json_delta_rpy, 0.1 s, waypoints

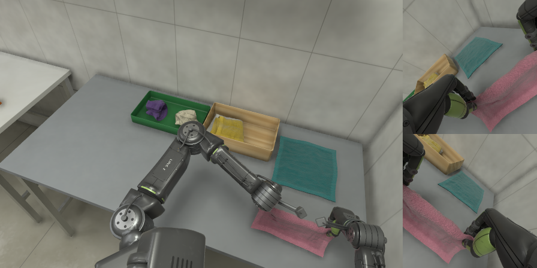R 611 -32 111, -1 0 -100, 74 68 -1, 1, tips 16 30 124, 21 47 125, 4 45 124, -13 47 121, -28 49 109. L 486 136 110, -2 -1 -100, -85 -52 2, 1, tips 15 -36 125, 21 -51 126, 5 -51 126, -13 -47 122, -28 -49 109. Base. Camera 41 -132 972, 34 58 -74, 88 -48 3

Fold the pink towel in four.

{"right": {"position": {"x": -4.2, "y": 0.4, "z": 26.2}, "rotation": {"roll": 1.5, "pitch": -1.5, "yaw": -0.4}, "grip": 0.00, "thumb": {"thumb_x": 2.8, "thumb_y": 34.2, "thumb_z": -15.0}, "index": {"index_x": -2.4, "index_y": -18.1, "index_z": -9.5}, "middle": {"middle_x": 0.5, "middle_y": -7.4, "middle_z": -3.8}, "ring": {"ring_x": 0.1, "ring_y": 0.1, "ring_z": -0.3}, "little": {"little_x": 0.1, "little_y": 0.0, "little_z": 0.0}}, "left": {"position": {"x": -4.1, "y": 0.6, "z": 26.3}, "rotation": {"roll": 1.5, "pitch": -1.8, "yaw": -1.2}, "grip": 0.00, "thumb": {"thumb_x": 4.6, "thumb_y": -37.5, "thumb_z": -18.5}, "index": {"index_x": -2.1, "index_y": 20.4, "index_z": -9.5}, "middle": {"middle_x": 0.2, "middle_y": 9.9, "middle_z": -5.3}, "ring": {"ring_x": 0.0, "ring_y": -0.4, "ring_z": 0.0}, "little": {"little_x": 0.1, "little_y": 0.0, "little_z": 0.0}}, "base": {"forward": -0.1, "left": 0.0, "turn_left": 0.0}}
